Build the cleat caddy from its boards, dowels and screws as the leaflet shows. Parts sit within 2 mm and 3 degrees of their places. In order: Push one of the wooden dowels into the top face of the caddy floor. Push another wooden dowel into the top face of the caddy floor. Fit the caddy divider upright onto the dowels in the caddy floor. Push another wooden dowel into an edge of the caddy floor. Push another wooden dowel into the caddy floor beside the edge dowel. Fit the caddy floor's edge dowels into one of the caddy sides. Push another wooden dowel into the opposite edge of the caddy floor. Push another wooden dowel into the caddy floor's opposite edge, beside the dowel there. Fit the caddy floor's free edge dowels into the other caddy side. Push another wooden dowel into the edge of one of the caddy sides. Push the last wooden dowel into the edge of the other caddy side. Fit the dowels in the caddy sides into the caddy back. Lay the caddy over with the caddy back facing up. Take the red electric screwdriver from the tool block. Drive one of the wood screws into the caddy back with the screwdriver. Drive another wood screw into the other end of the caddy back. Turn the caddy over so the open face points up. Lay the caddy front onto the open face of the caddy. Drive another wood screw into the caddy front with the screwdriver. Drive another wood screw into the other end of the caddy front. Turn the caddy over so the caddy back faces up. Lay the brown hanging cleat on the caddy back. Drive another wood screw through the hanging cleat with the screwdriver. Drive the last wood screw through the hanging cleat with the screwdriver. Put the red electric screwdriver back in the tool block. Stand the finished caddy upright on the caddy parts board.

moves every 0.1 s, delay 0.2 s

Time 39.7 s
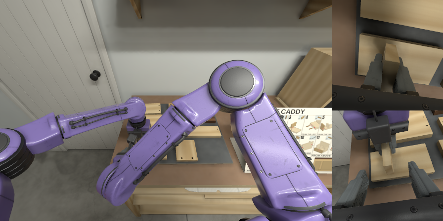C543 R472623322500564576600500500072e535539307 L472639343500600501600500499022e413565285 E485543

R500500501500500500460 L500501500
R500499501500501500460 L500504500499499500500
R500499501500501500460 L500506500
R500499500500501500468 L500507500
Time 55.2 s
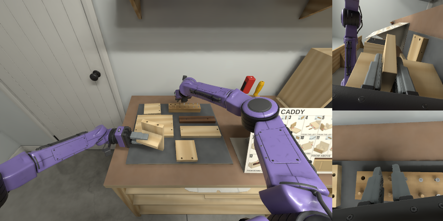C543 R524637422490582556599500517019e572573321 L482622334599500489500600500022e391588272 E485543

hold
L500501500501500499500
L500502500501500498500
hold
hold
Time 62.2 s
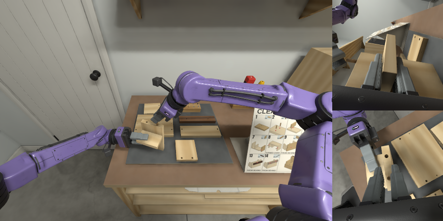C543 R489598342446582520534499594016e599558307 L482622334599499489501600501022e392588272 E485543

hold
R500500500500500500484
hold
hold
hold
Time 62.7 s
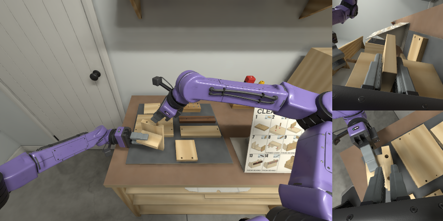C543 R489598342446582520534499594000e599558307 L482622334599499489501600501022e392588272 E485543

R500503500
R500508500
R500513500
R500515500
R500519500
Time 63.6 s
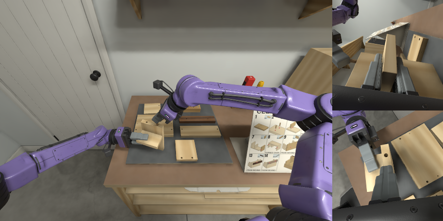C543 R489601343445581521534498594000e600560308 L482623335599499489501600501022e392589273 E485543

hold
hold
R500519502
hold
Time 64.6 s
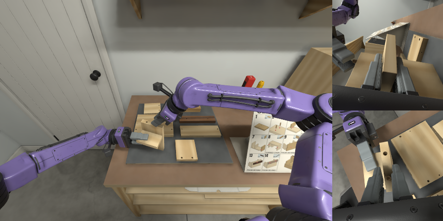C543 R490600343446582521536499593019e600558307 L482622334599499489501600500022e391588272 E485543

R516498567500524500500e487498508
R518517576499526500500e485504511
R519527577500526500500e482506513
R519534576500526500500e479509515
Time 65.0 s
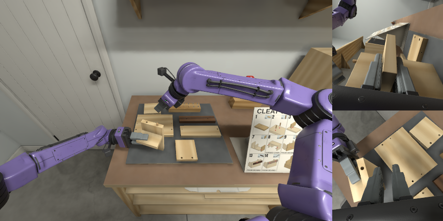C543 R494597362452582532556500583019e596557309 L482622334599499489501600501022e392588272 E485543

R519538573501525500500
R519542571501524500500
R519546569501524500500
R518549567501524500500
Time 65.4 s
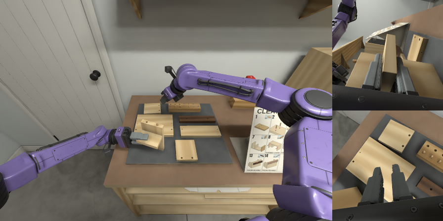C543 R500608386463582543576500565019e589560314 L482622334599499489501600501022e391588272 E485543

R517551563501523500500e465523517
R515550554501520500500
R513548545501517500500
R510542532501512500500
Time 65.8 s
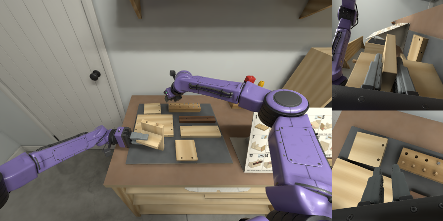C543 R506624406475582551590500544019e578566319 L482622334599499489501600501022e392588272 E485543

R507535521
R503523511501504500500
R501512505
hold
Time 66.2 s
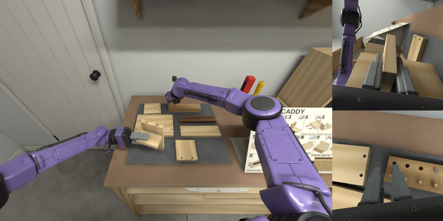C543 R508636414480582553594500535019e571572322 L482622334599499489501600501022e392588272 E485543

hold
hold
R500509501
R500517501
R500520501
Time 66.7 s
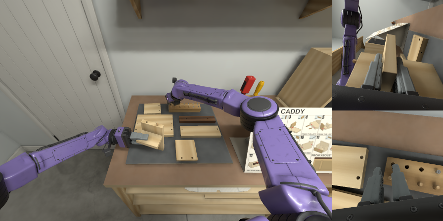C543 R508637415481582554594500534019e571572322 L482622334599499489501600501022e392588272 E485543

R501516501
R500510501
R500505500
hold
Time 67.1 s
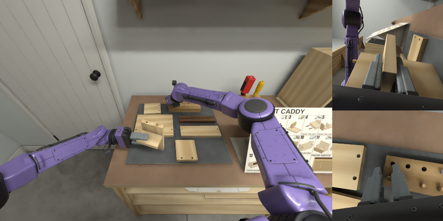C543 R508642415481582554594500534019e570575322 L482622334599499489501600501022e392588272 E485543

R500500500
hold
hold
R500500500500500500481
hold
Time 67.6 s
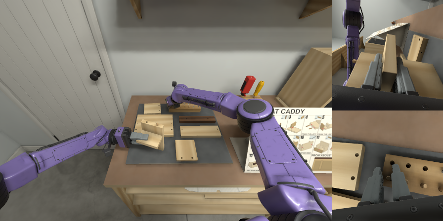C543 R508643415481582554594500534019e569575322 L482622334599499489501600501022e392588272 E485543

hold
hold
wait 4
R500493500
R500481500e505495499
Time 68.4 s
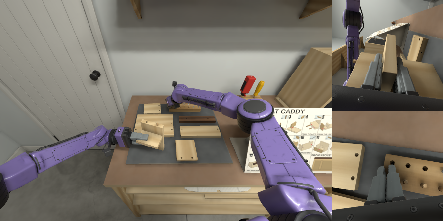C543 R508643415481582554594500534006e569575322 L482622334599499489501600501022e392588272 E485543

R497465494500498500500
R492452482500495499500
R486445469500490499500
R480443456500486499500
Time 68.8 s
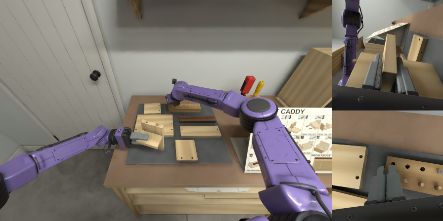C543 R508634413480582554594500535006e572571321 L482622334599499489501600501022e392588272 E485543

R476446448499484500500e527474488
R474450442499482500500e525478488
R473453439499482500500e522481488
R472456436499481500500
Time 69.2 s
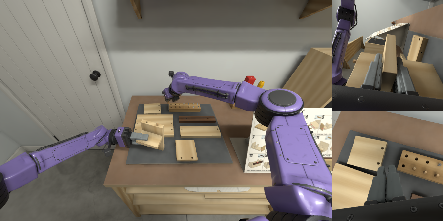C543 R501617399472582550587499550006e581562318 L482622334599499489501600501022e392588272 E485543

R471460434499481500500
R470463432499481499500
R470467431499480499500
R469472430500479499500e505488493
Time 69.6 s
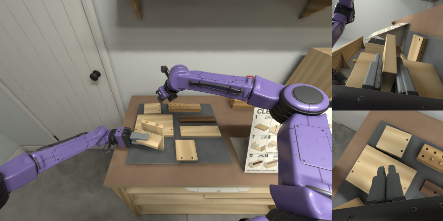C543 R492603378462582544575499566006e586556314 L482622334599499489501600501022e391588272 E485543

R471479432500479500500e503492495
R473488436499480500500e501496498
R478498447499483500500
R484509462499488500500
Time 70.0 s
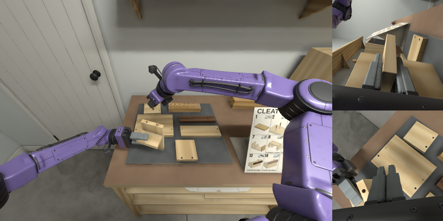C543 R482595357454582535559498581006e587552312 L482622334599499489501600501022e392588272 E485543

R490513477
R495511488
hold
hold
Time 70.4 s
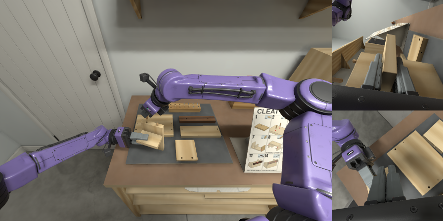C543 R478598347451582530550499586006e587553312 L482622334599499489501600501022e392588272 E485543

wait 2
R499502501
R499505501
R499507501
R500509501
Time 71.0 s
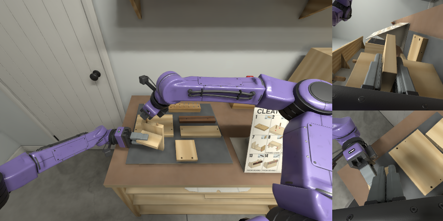C543 R478599347451582529550499586006e587553313 L482622334599499489501600501022e392588272 E485543

R500509501
R500509501
hold
R500505500
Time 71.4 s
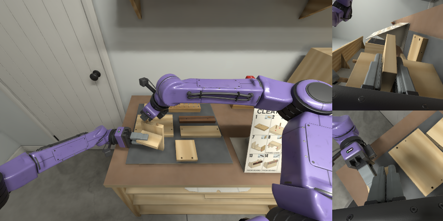C543 R478601347451582529550499586006e587554313 L482622334599499489501600501022e392588272 E485543

hold
hold
hold
R500502500500500500510
R500499500
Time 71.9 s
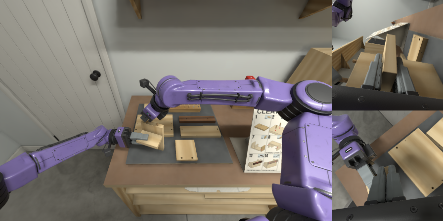C543 R478602347451582530550499586006e587554313 L482622334599499489501600501022e392588273 E485543

R500495500
R500489500
R500487500
R500488500
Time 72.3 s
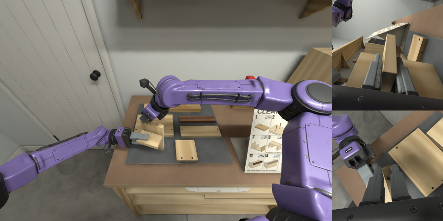C543 R478601347451582530550499586016e587553313 L482622334599499489501600501022e392588272 E485543

R500492500
hold
hold
hold
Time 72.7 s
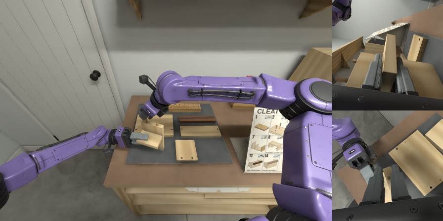C543 R478598347451582530550499586016e587552312 L482622334599499489501600501022e392588272 E485543

hold
R500500500500500500484
hold
hold
hold
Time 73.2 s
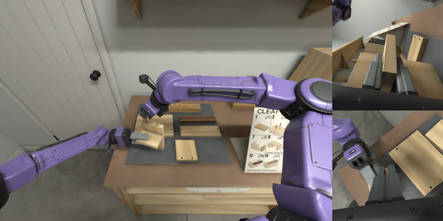C543 R478598347451582530550499586000e587552312 L482622334599499489501600501022e392588272 E485543

R500503501
R500508501
R500512500
R500515500
R500519500e500510504
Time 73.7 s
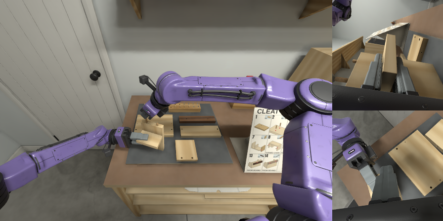C543 R478599347450581530550499586000e587552312 L482622334599499489501600501022e392588272 E485543

R500521501
R500522501
R500523501
R500522501
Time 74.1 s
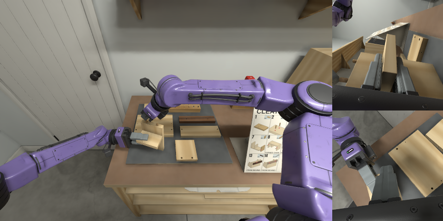C543 R478601347449581531550498586000e588554313 L482623335599499489501600501022e392589273 E485543

hold
hold
R500519502
hold
R500519502
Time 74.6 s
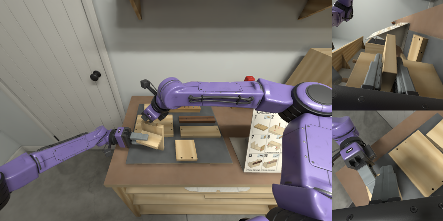C543 R478602347449580531550498586000e588555314 L481623335599499489501600501022e392589273 E485543

R500517502498500497519
R500505502
R502491502496501497500
R508472503492508499500
R522465501485517498500 L500498500
R536475501477528496500 L500485500
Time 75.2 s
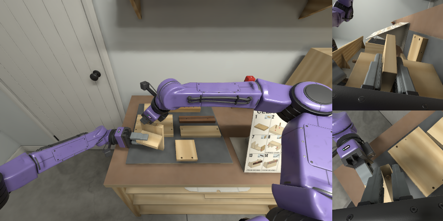C543 R478602347451582529551499586019e587553312 L482622334599499489501600500022e392588272 E485543

R545488503471535494500e507485489 L501470500502500500500
R552501504467539492500e508489490 L506459501512502499500
R556509503465541491500e509494492 L512458499525505497500
R561514502465541489500 L519467499540507495500
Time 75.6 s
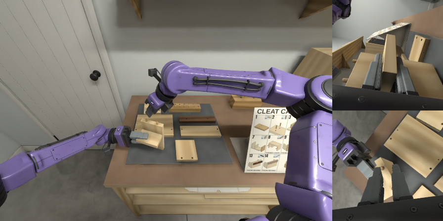C543 R489594348462590521573516566019e590548308 L482617334599500489501600501022e390585272 E485543

R565518502465540488500 L523479499550509493500
R568522503465539486500 L525489499557509491500
R569524503466538486500 L525495500560509489500
R566523503469535485500 L526498500561508488500
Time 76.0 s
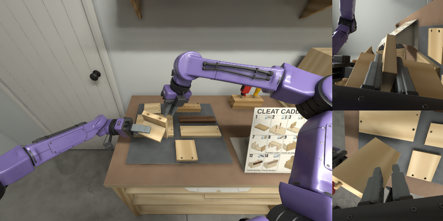C543 R508599349476597499595523520019e594547306 L487608334598500481508590542022e394584275 E485543

R560521502473530486500 L527500500561507486500
R550516502479523488500e505506500 L529501501561506485500
R539513501485517491500 L530502501561506484500
R525508501491510494500 L531504501561505483500
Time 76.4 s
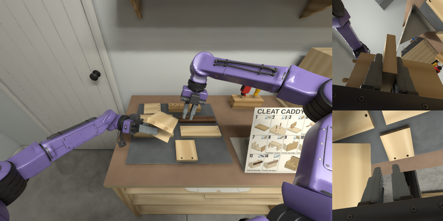C543 R528606349485595473597509478019e596548305 L496607334596502473523543587022e401589279 E485543

R514505501495505497500 L531505502561503482500
L532506502561502481500
L531508502561501480500e524526503
R500500499 L531509502561500480500e524528502
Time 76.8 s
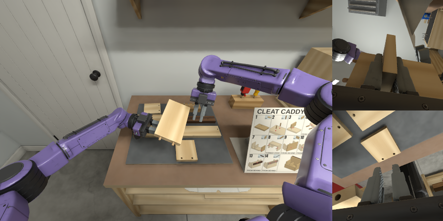C543 R536608350487593465594500466019e597549305 L505608334595503469531475592022e409596282 E485543

L531511503561499480500e524529499
L531513503561497481500
L530517503558496481500
L526526502548496484500
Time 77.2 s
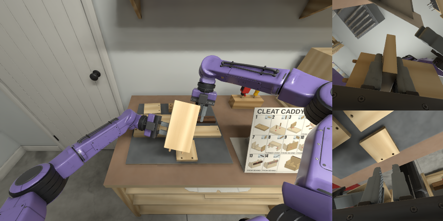C543 R536608350487593465594500466019e597549305 L517612335596503471516413547022e417604282 E485543

L521534502536497488500
L513538501521498493500
L507536500
L502525500
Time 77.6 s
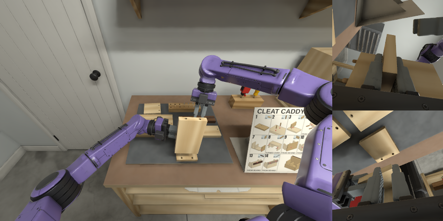C543 R536608350487593465594500466019e597549305 L524621336597500475501400503022e424612281 E485543

hold
hold
hold
hold
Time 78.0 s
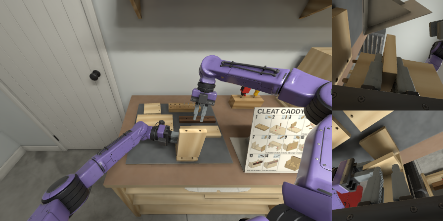C543 R536608350487593465594500466019e597549305 L525628336597500475500400500022e427614280 E485543

L500502499
L500505499
L500508498
L500509499
